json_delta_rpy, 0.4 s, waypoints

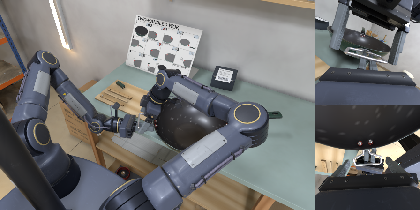R 411 18 100, -22 38 -90, -86 -50 0, 110. L 416 -18 67, 42 -91 -1, -87 -41 26, 7. Base. Camera -97 -351 746, 64 38 -67, 51 -86 0

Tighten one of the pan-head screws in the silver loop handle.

{"right": {"position": {"x": 8.8, "y": -18.9, "z": 29.4}, "rotation": {"roll": 0.7, "pitch": 5.1, "yaw": -6.5}, "grip": 0.64}, "left": {"position": {"x": 0.3, "y": -0.5, "z": 0.2}, "grip": 0.04}, "base": {"forward": 0.0, "left": 0.1, "turn_left": 0.0}}
